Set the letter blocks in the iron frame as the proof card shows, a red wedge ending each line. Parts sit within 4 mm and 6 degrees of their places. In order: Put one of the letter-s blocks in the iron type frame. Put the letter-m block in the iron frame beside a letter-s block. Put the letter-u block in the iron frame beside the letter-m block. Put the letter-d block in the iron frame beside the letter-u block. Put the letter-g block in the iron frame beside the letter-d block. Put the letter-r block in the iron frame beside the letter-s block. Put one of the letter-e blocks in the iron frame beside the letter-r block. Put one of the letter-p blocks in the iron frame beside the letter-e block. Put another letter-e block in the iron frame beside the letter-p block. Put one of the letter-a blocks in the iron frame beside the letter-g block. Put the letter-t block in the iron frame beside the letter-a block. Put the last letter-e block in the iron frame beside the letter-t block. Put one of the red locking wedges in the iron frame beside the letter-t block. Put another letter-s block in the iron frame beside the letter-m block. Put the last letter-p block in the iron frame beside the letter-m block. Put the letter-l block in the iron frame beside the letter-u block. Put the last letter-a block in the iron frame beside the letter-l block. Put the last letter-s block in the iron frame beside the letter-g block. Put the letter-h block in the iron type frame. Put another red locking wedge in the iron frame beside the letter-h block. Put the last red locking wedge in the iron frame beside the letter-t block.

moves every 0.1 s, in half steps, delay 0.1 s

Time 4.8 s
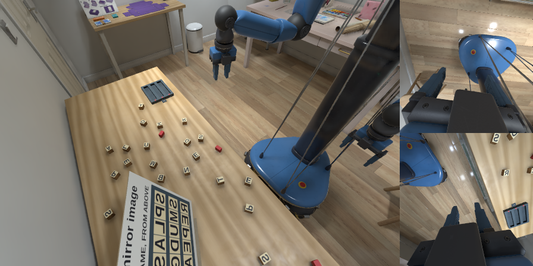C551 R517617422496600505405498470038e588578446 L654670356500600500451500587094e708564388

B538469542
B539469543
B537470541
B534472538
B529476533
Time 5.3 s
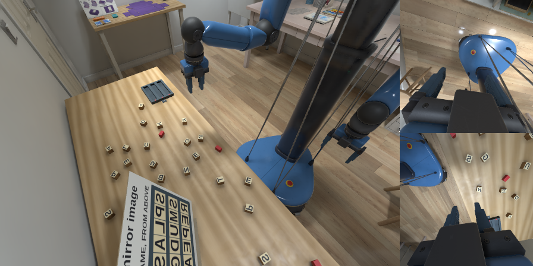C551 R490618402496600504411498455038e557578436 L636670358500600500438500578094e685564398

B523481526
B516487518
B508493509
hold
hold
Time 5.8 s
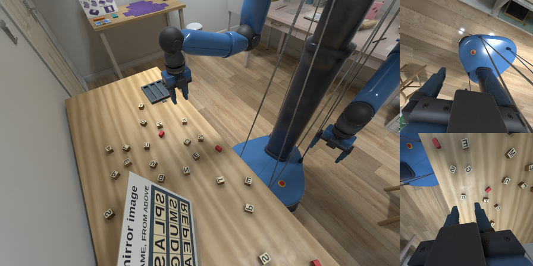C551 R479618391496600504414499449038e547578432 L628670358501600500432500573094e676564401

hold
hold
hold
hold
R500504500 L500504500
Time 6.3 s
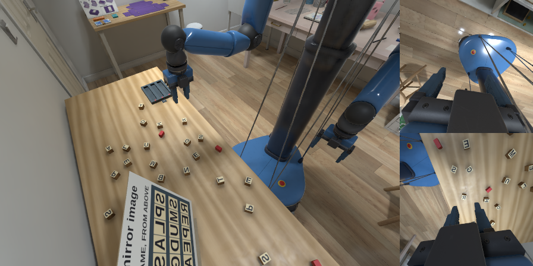C551 R480617392495600504414498449038e547578432 L629670358500600500432500574094e676564401

R503512500e500514500 L503514500e500514500
R503526500e499530499 L503526500e503528500
R501536501e500540500 L500536500e501540499
R500546500e501542501 L500546500e497544497
R499554499e501542501 L499552499e496546496
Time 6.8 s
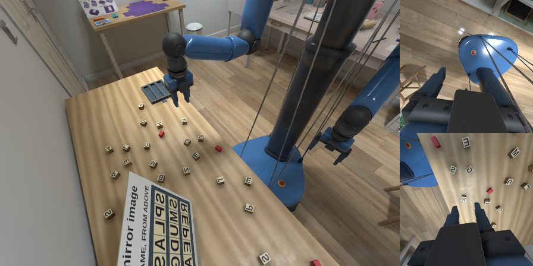C551 R480624392495600504414498449038e547586432 L629677358500600500432500574094e676572401

R499548499e500540500 L499546499e497542497
R500538500e500540500 L500540500e500540500
R501536501e500540500 L501540501e500540500
R501538501e500540500 L501540501e500540500
R500540500e500540500 L500538500e500540500
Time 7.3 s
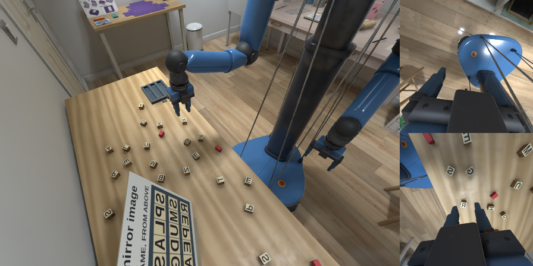C551 R480637392495600504414498449038e547597432 L629690358500600500432500574094e676584401

R499540499e500540500 L499538499e500540500
R499538499e500540500 L500538500e500540500
R500538500e500540500 L500538500e500540500
R501538501e500540500 L500538500e500540500
R501540501e500540500 L500540500e500540500
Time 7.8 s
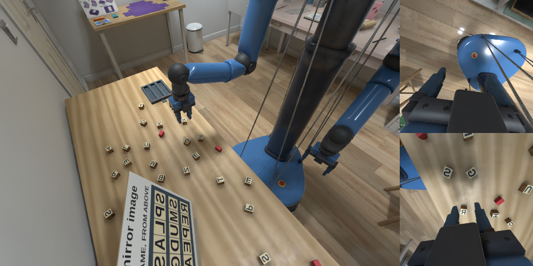C551 R480648391495600504414498449038e547609432 L629701358500600500432500574094e676595401

R500538500e500540500 L500538500e501540499
R500530500e499540499 L500532500e504538502
R500518500e497532497 L500520500e506528506
R500508500
hold
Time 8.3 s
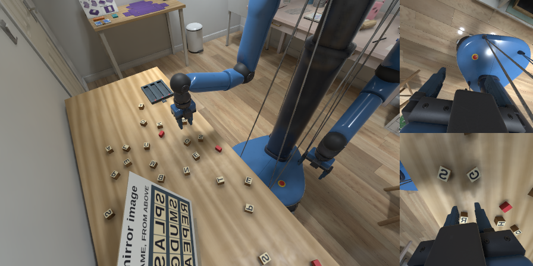C551 R480656391495600504414498449038e547617432 L629709358500600500432500574094e676603401

hold
hold
hold
R507490496500492500500
R514482489500480500500
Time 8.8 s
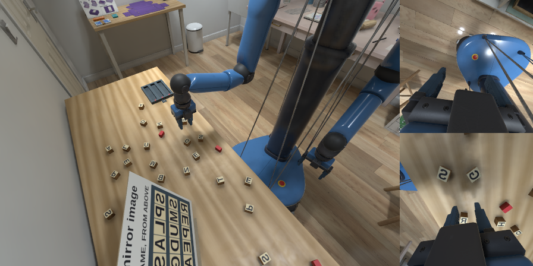C551 R481655391495600504415498447038e547617432 L629709358500600500432500574094e676603401

R526484481500462500500
R540492473501446499500
R550498466501432499500
R555502462501426499500
R552502464500430500500
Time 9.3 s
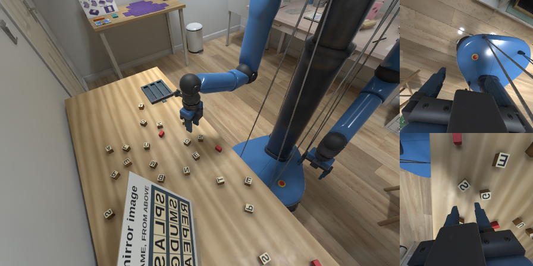C551 R490653384494600503449499414038e551618433 L629709358500600500432500574094e676603401

R543500470500438500500
R530502479501456499500
R519502488500474500500
R510500493
R503500497500498500500
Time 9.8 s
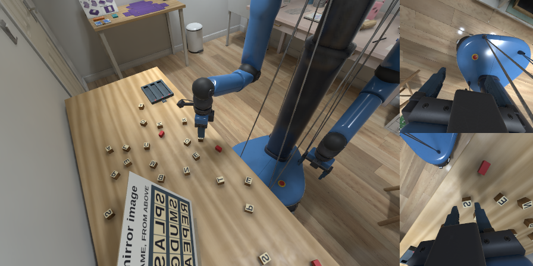C551 R500654378493600501490500401038e554618435 L629709358500600500432500574094e676603401

R500500500
hold
hold
R499510501
R497524500500502500500
R497532500
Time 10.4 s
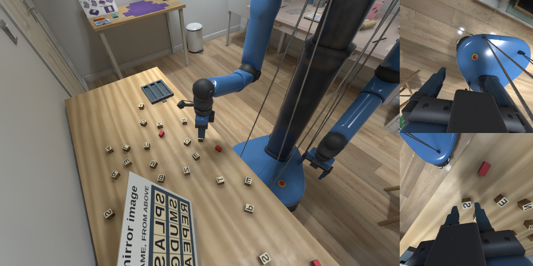C551 R499656378493600501489500401038e555618435 L629709358500600500432500574094e676603401

R499536501
R499532501
R499524501
R499512501
hold
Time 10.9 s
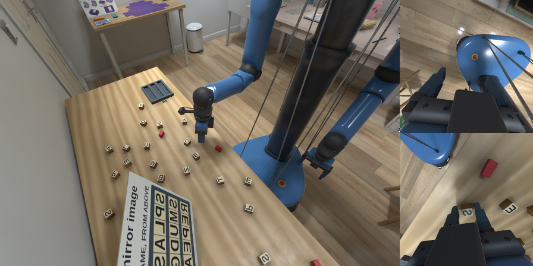C551 R499664378493600501489500401038e556618436 L629709358500600500432500574094e676603401

hold
R500500500500500500477
hold
hold
hold
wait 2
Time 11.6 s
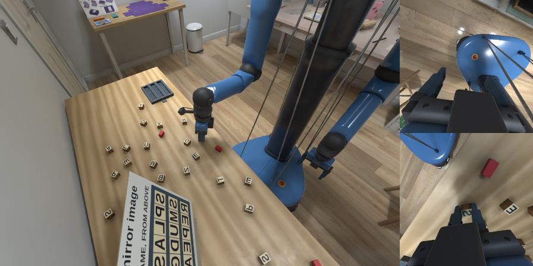C551 R499664378493600501489500401025e556618436 L629709358500600500432500574094e676603401

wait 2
R500486500
R500470500
R494452508500502500500
R485442519500506500500
R471454539499510501500
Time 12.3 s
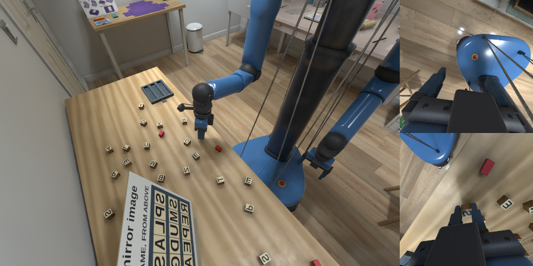C551 R498656379493600501488500401025e554618435 L629709358500600500432500574094e676603401

R456476558499514501500
R444490578497520503500
R434498593498524504500
R430500600498526504500
R428500599498526504500
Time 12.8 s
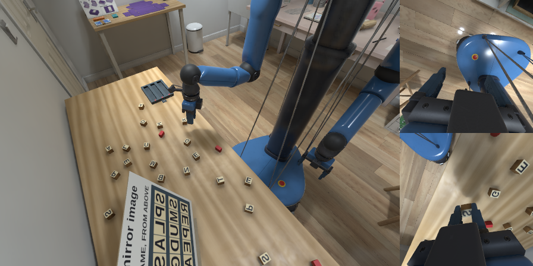C551 R483651399491600499470497405025e554618437 L629709358500600500432500574094e676603401

R428500599497524506500
R427500600497524506500
R427500603498526504500
R428500602498526504500
R427500600496526504500
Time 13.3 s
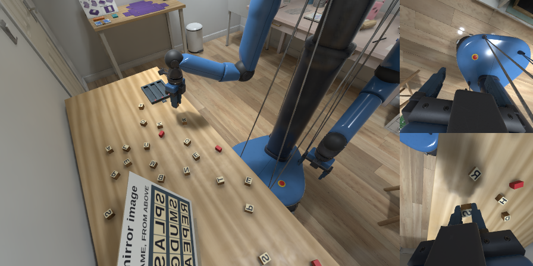C551 R464651427488599498448492415025e545617439 L629709358500600500432500574094e676603401

R427500600496526504500
R427500600496524504500
R427498600496524504500
R427498600496526504500
R428500599497526503500
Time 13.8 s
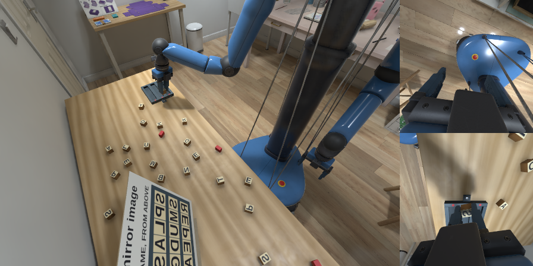C551 R444651455484599496430486430025e527612446 L629709358500600500432500574094e676603401

R430500595497524503500
R436498586496522504500
R450504570497518503500
R463512549498512504500
R478516526500508503500
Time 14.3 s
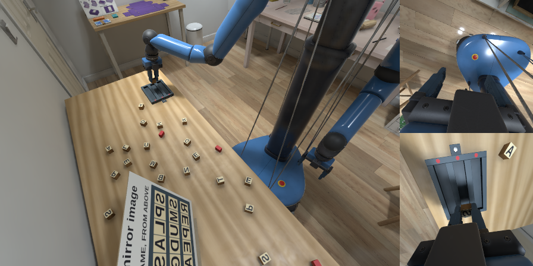C551 R427652478481598496418482446025e513604456 L629709358500600500432500574094e676603401

R491516511
R497510503
hold
hold
hold
hold
